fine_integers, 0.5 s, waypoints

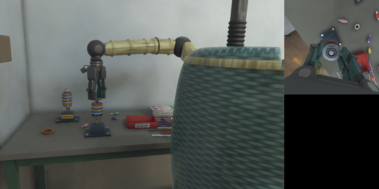R 704 -166 201, 0 0 -100, 1 -100 0, 51. Base. Camera -58 634 433, 52 -83 -20, -85 -53 3
70437,-16637,20063,-31405,-121,-33,5150,0,0,0

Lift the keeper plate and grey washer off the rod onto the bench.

68506,-17571,23878,-31428,-133,-34,4566,0,1,0
